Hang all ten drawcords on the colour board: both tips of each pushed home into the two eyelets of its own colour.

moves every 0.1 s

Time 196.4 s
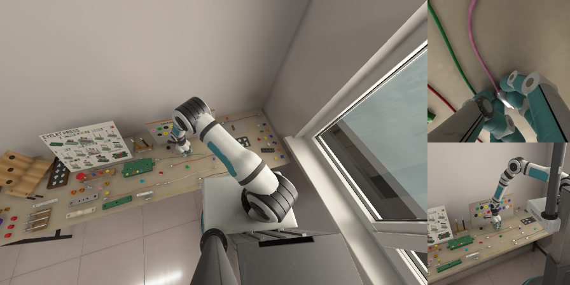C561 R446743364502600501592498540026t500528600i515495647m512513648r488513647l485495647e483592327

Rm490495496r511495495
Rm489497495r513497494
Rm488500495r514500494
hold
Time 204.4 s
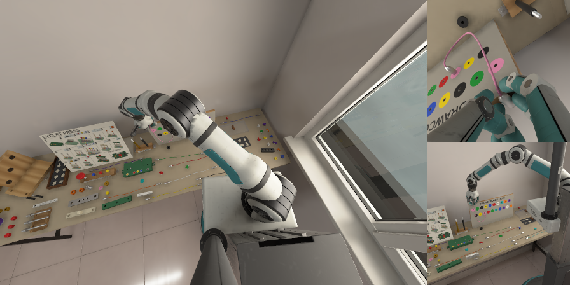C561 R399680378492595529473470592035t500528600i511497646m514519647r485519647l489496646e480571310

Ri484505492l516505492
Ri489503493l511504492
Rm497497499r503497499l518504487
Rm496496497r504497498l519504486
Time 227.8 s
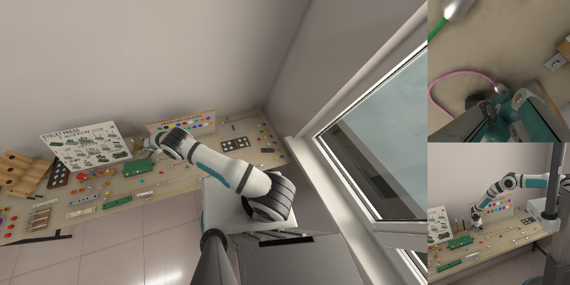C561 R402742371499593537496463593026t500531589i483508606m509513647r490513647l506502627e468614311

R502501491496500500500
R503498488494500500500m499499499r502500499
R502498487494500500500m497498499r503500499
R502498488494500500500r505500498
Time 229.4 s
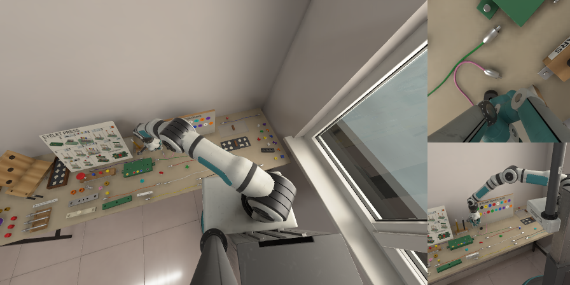C561 R399725361500600503496497600026t500531589i483508606m510514647r491512646l506502627e471604314

R499495501
hold
hold
Rm506508500r494509500l494498508
Rl484495514
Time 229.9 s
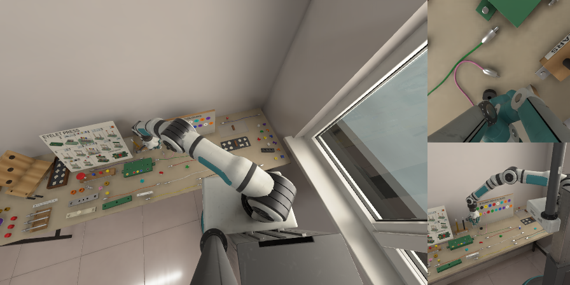C561 R399724361500600502496498600028t500531590i483507606m510514647r490514646l506502628e471605314

Rl484495512
Ri497500488l486495508
Rl487496505
Rl486496504
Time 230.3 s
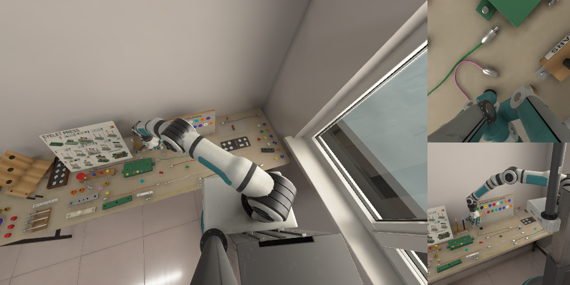C561 R399724361500600502496498600039t500531591i483506608m515521647r485521646l488496641e471605314

Ri496500488l486496504
Rl486495503
Rl485495503
Rl487496502
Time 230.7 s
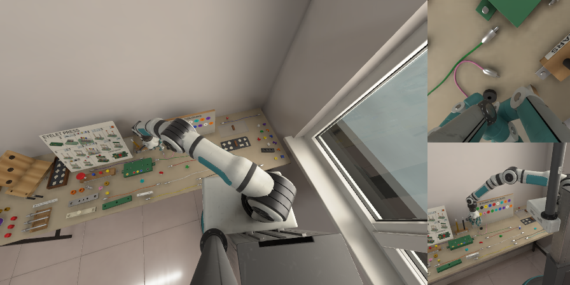C561 R399724361500600502496498600040t500531592i483506608m515521647r485521646l471491645e471605314

hold
hold
Ri502499508l511503501
Ri507497513l509503502
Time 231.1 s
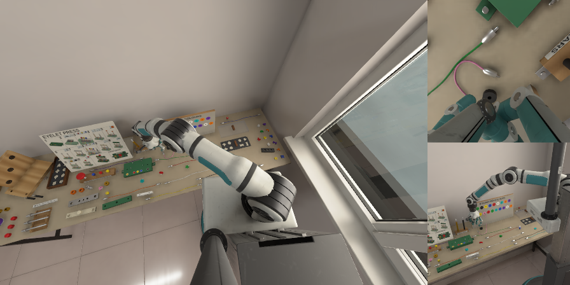C561 R399724361500600502496498600039t500530593i483506610m515521647r485521646l465489647e471605314

Ri512496517l509503502
Ri514496516l510503500
Ri515496515l512504498
Ri514495513l511503498
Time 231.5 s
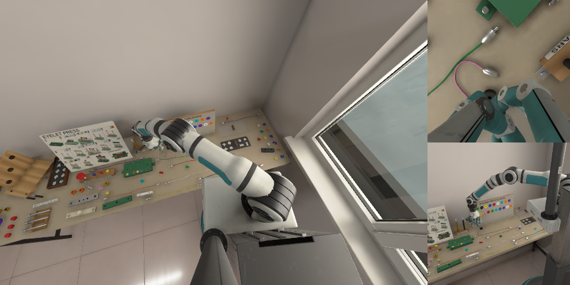C561 R399724361500600502496498600038t500528600i497501630m515521647r485521646l478493648e471605314

Ri512496510
Ri509497508
Ri507498506
Ri506498506
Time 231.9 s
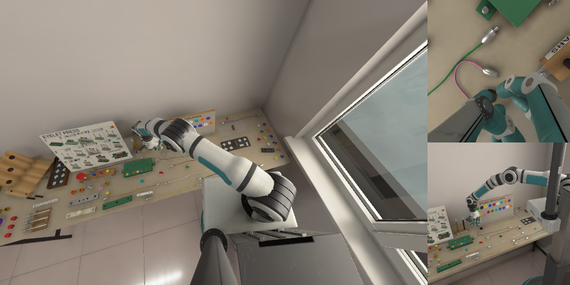C561 R399724361500600502496498600038t500528600i510497642m515521647r485521646l485495647e471605314

Ri505498505
hold
hold
hold
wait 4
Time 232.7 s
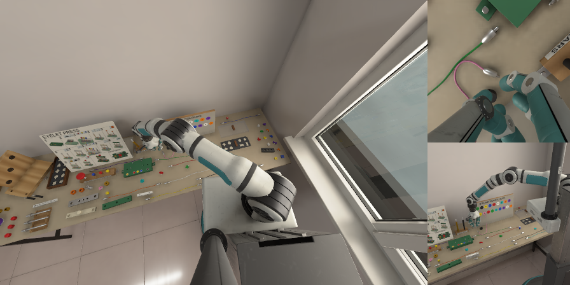C561 R399724361500600502496498600038t500528600i515495647m515521647r485521646l485495647e471605314

hold
hold
hold
hold
hold
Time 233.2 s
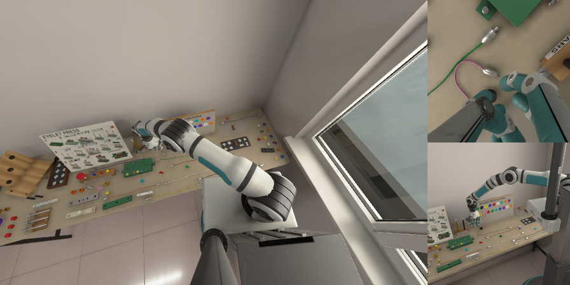C561 R399724361500600502496498600038t500528600i515495647m515521647r485521646l485495647e471605314

R505503496500494501500
R509509494500487501500
R511511494500483500500
R512512494500482500500
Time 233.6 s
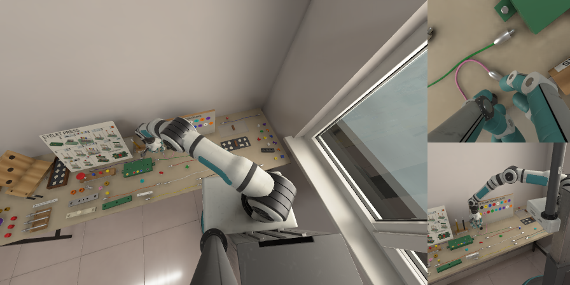C561 R402729359500600502476498597038t500528600i515495647m515521647r485521646l485495647e471603314

R512514494500482500500
R512517494500483501500
R509521495500488501500
R506523497500493500500
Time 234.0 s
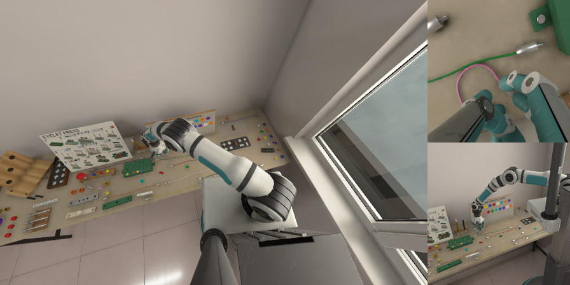C561 R406737357499600501456498590038t500528600i515495647m515521647r485521646l485495647e471605315

R503520499
R501513499500499500500
R501505499
hold
